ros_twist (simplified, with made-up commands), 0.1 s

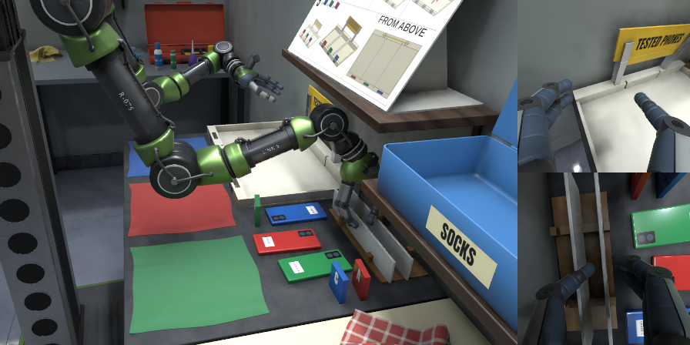R 629 -375 64, -1 -36 -93, -100 5 0, 25, tips 0 -22 146, 12 21 146, -12 20 147. L 644 275 145, 78 -45 -44, -50 -86 0, 89, tips 0 54 146, 12 -52 147, -12 -52 147. Base. Camera 137 -1103 625, 28 84 -47, 95 -30 3

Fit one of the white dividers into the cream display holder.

right_twist: {linear: {x: -0.003, y: -0.009, z: -0.015}, angular: {x: -0.04, y: 0.02, z: 0.00}}
right_gripper: {position: 0.025}
right_thumb: {thumb_x: 0.000, thumb_y: 0.000, thumb_z: 0.000}
right_index: {index_x: 0.000, index_y: 0.000, index_z: 0.000}
right_middle: {middle_x: 0.000, middle_y: 0.000, middle_z: 0.000}
left_twist: {linear: {x: 0.000, y: 0.000, z: 0.000}, angular: {x: 0.00, y: 0.00, z: 0.00}}
left_gripper: {position: 0.090}
left_thumb: {thumb_x: 0.000, thumb_y: 0.000, thumb_z: 0.000}
left_index: {index_x: 0.000, index_y: 0.000, index_z: 0.000}
left_middle: {middle_x: 0.000, middle_y: 0.000, middle_z: 0.000}
cmd_vel: {linear: {x: 0.000, y: 0.000}, angular: {z: 0.00}}
